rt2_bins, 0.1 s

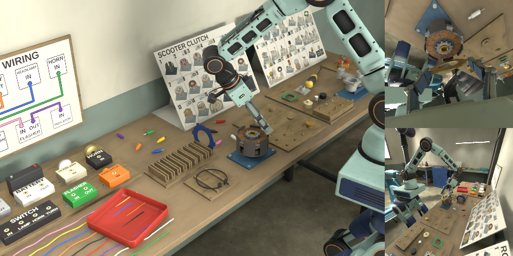R 422 5 952, -36 -43 -83, 77 -64 0, 109. Base. Camera -227 1211 1778, 52 -67 -53, -80 -60 -2

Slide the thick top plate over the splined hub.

0 130 130 123 128 128 128 62 128 128 128
